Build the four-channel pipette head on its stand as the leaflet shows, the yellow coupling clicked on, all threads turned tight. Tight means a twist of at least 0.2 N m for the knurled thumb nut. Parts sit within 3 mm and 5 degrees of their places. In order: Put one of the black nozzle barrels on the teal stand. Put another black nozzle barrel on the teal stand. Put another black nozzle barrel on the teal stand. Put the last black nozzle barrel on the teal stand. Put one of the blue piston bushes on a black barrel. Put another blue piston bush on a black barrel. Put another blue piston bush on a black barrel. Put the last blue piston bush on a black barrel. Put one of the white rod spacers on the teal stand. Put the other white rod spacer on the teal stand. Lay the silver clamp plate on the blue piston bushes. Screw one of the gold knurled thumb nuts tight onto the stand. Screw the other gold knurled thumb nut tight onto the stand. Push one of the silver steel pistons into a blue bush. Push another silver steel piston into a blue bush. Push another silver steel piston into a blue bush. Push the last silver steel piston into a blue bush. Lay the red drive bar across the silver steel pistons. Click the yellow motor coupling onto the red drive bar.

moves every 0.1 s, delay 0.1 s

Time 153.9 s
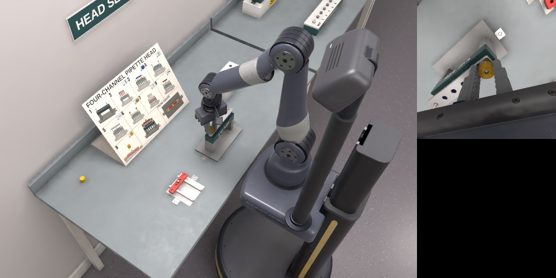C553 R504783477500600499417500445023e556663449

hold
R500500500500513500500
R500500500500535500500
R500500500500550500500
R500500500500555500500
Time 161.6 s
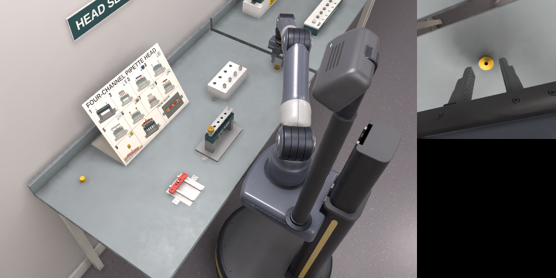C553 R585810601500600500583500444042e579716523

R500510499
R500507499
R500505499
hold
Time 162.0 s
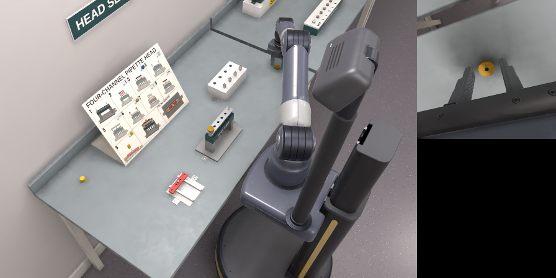C553 R585814601500600500583500444042e580718524

hold
R500499499500500500460
R500499499500500500460
R500499499500500500464
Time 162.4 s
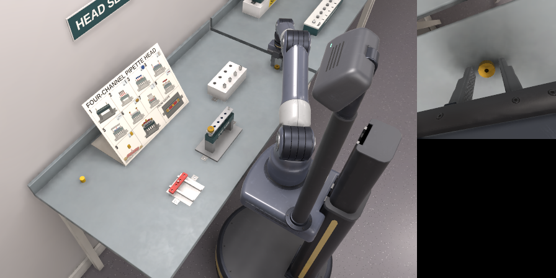C553 R585815601500600500583500444036e580719525

hold
hold
hold
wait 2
R496491493
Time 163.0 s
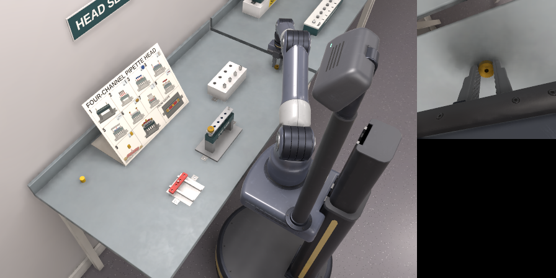C553 R585815601500600500583500444023e580719525

R491484486
R485479476
R479479466
R475478460
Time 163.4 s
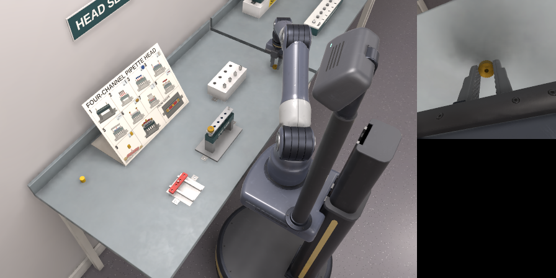C553 R580809593500600500582500443023e578710521

R473478458
R473479458
R473481457
R473481456
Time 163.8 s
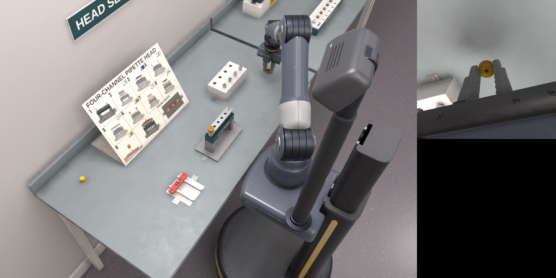C553 R568800575500600500582500443023e572692509

R473481457
R472481457
R472482457
R473483457
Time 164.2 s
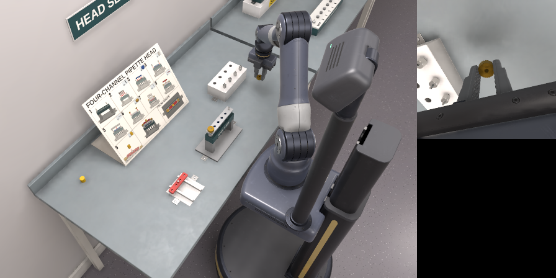C553 R556792556500600500582500443023e566679494

R473483457
R473484457
R473484457
R472484457
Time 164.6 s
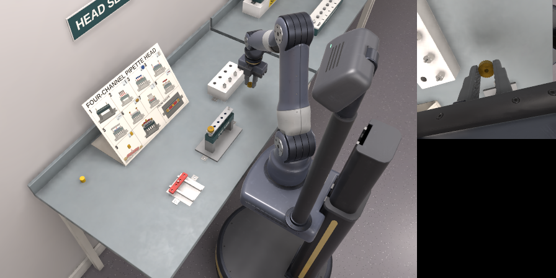C553 R544785538500600500582500443023e563670479

R472485457
R472486457
R473487457
R475489461
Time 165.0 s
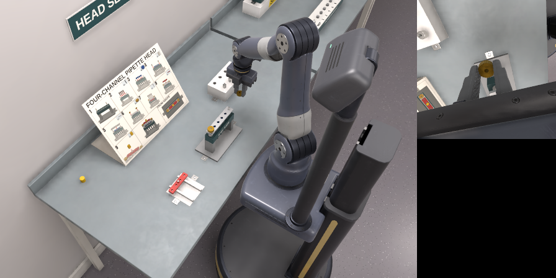C553 R532778519500600500582500443023e562665463

R477492465
R483497474
R489501483
R494502492
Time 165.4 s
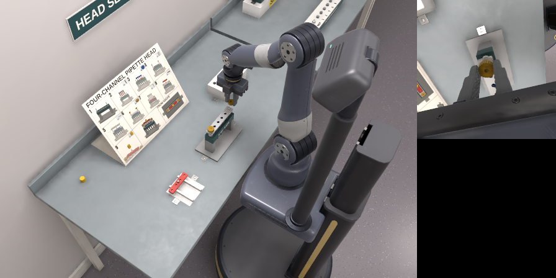C553 R523776505500600500582500443023e563663454

hold
hold
hold
hold
hold
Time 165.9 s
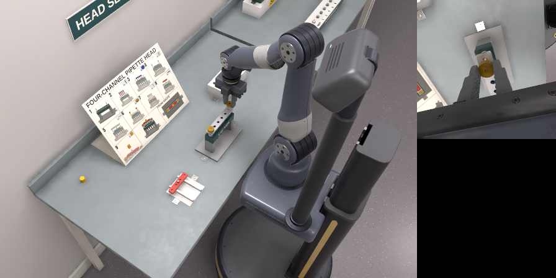C553 R522776504500600500582500443023e563663454

hold
R501500501
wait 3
R499503501
R499506502
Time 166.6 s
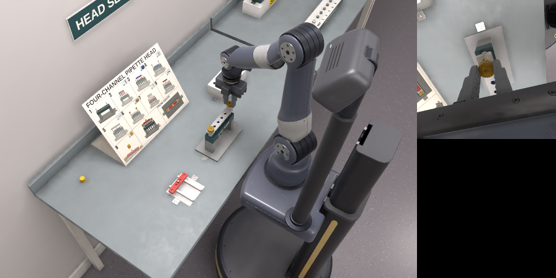C553 R522776504500600500582500443023e563663454

R499507502
R500506500
R501506499
R501505500
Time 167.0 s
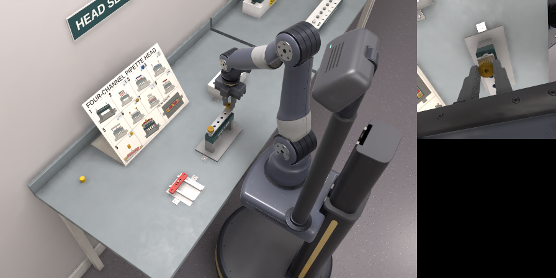C553 R522779505500600500582499443023e561663456

R500505500
R500504500
R500502500
hold
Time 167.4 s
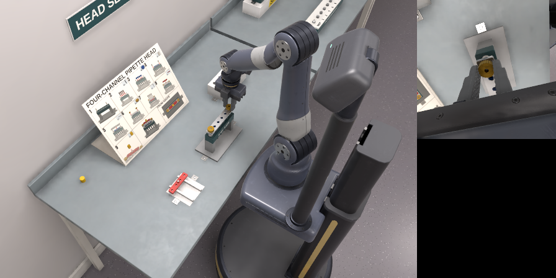C553 R522781505500600500582500443023e560664457

hold
R500502500501523500500
R500502500501546501500
R500502500500555501500
R500502500500556501500
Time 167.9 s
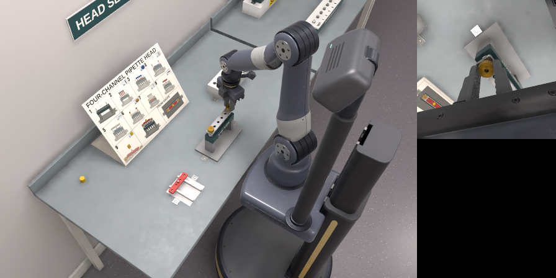C553 R522781505500600500551500414023e560664457

R500502500500556500500
R500502500500556500500
R500502500501556501500
R500502500501557500500
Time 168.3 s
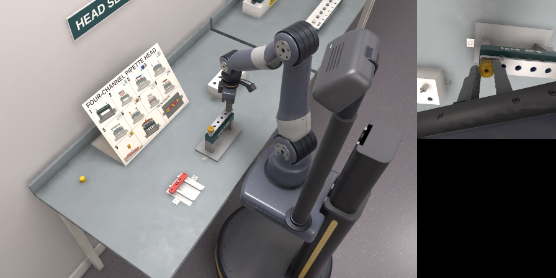C553 R522781504500600500470500404023e560664457

R500502500500557500500
R500502500500556500500
R500502501501555500500
R500502501501556500500
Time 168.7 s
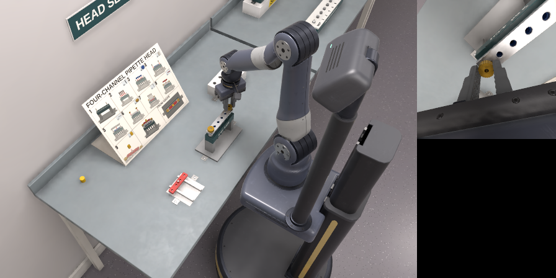C553 R522781504500600500409500458023e560664457

R500502501500557500500
R500502501500557501500
R500502501501556500500
R500501501501556500500
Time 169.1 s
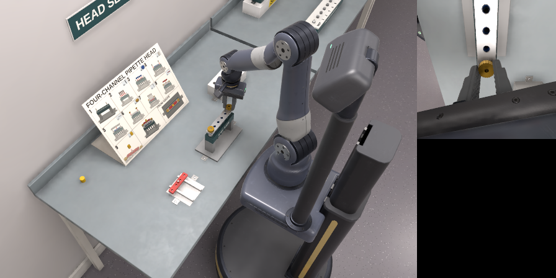C553 R522781504500600500409500540023e560664457

R500501501501555501500
R500502500501556501500
R500502500501557500500
R500502500501557500500
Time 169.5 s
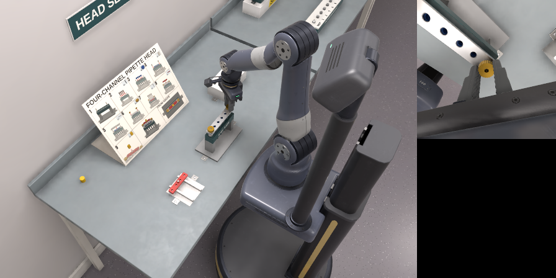C553 R522781504500600500468500595023e560664457

R500501500501556500500
R500501500501553500500
R500501500501539500500
R500501500501523500500
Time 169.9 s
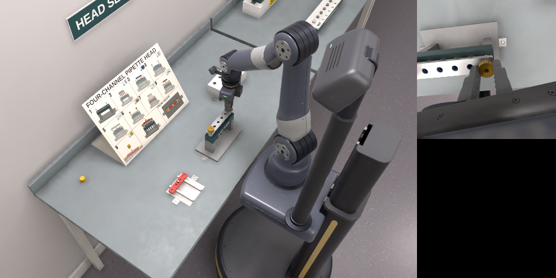C553 R522781505500600500545500589023e560664457

R500501500501511500500
hold
hold
R500500500500500500500
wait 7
R500500500500500500511
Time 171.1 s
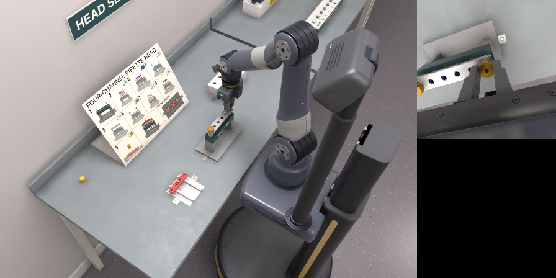C553 R522781505500600500558500582023e560664457

hold
hold
hold
hold
R501500500500486500500
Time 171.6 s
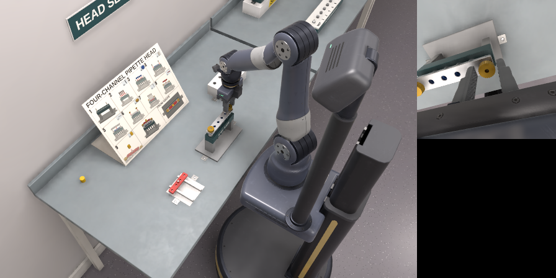C553 R522781505500600500557500582034e560664457

R501501500500463500500
R501501500500449500500
R500501500500446500500
R500500500500445500500
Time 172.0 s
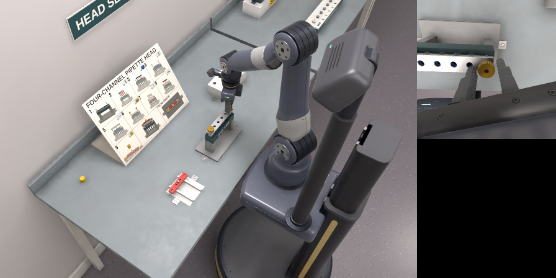C553 R522782505500600500515500599034e560664457

R500500500500444500500
R501499500500445500500
R501499500500444500500
R501500500500444499500
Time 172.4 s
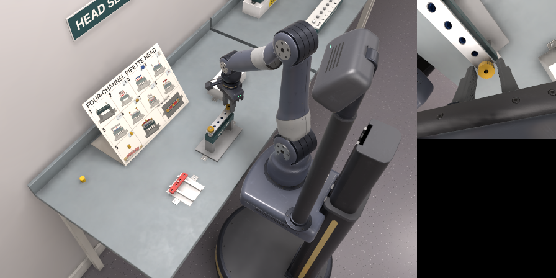C553 R522782505500600500437500577034e560664457

R500500500500445499500
R500500500499445500500
R500500500499444500500
R500500500500445500500
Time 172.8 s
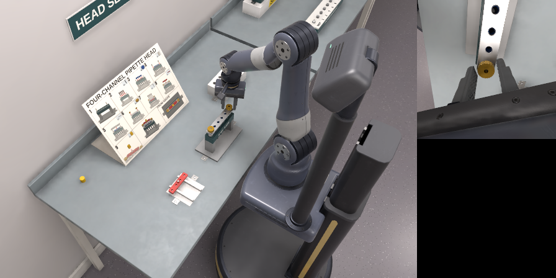C553 R522782504500600500400500504034e560664457

R500499500500445500500
R501499500500445499500
R501500500500444499500
R500500500500445500500
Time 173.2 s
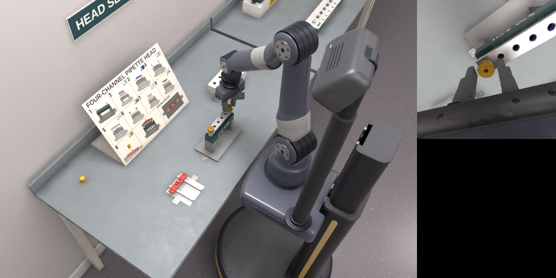C553 R522782505500600500430500428034e560664457

R500500500500445500500
R501500500500445500500
R501500500500444500500
R501500500500445499500
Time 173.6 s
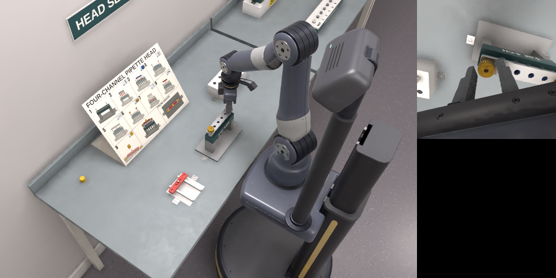C553 R522782504500600500506500400034e560664457

R500499500500446499500
R500499500500459500500
R501500500500481500500
R501500500
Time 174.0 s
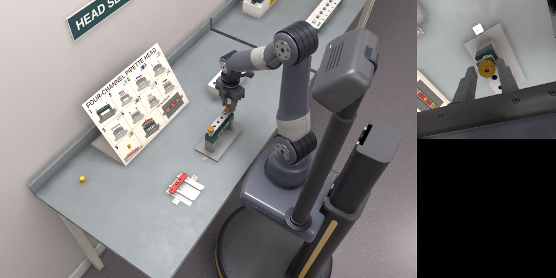C553 R522782505500600500573500431034e560664457

R500500500500500500466
hold
hold
hold
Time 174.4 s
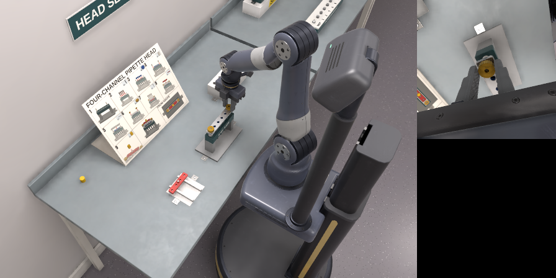C553 R522782504500600500575500434025e560664457

hold
R500500501500515500500
R500500501500537500500
R500500501500551501500
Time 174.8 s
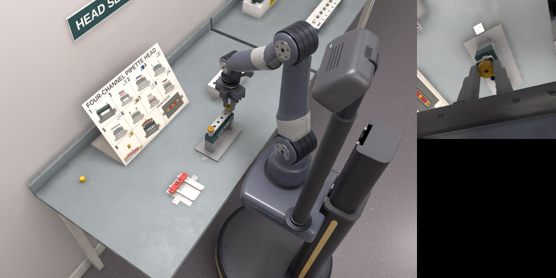C553 R522782504500600500569500428024e560664457

R500500500500556501500
R500500500500556500500
R500500500500556500500
R500500500501556500500
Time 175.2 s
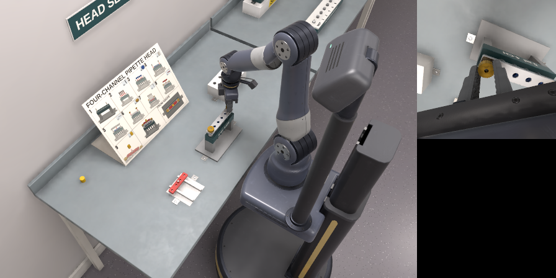C553 R522782504500600500497500400023e560664457

R500500500501556500500
R500500500501555501500
R500500500501556501500
R500500500500555500500
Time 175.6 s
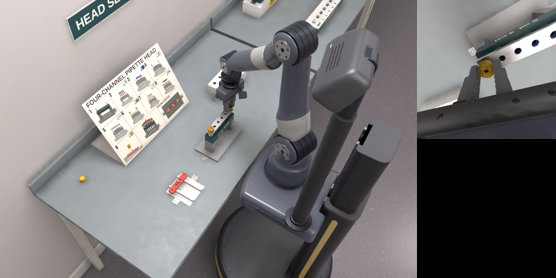C553 R522782505500600500423500436023e560664457

R500500500500555500500
R500500500500556501500
R500500500500555501500
R500500500500555500500
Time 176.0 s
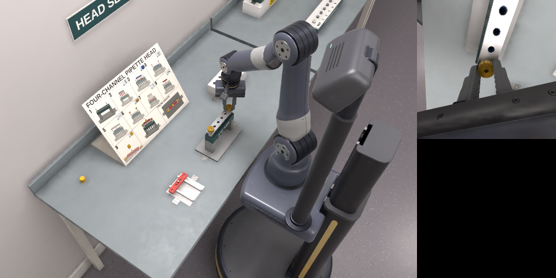C553 R522782505500600500401500514023e560664457

R500500500501556501500
R500500500501557501500
R500500500500555501500
R499500500501555501500
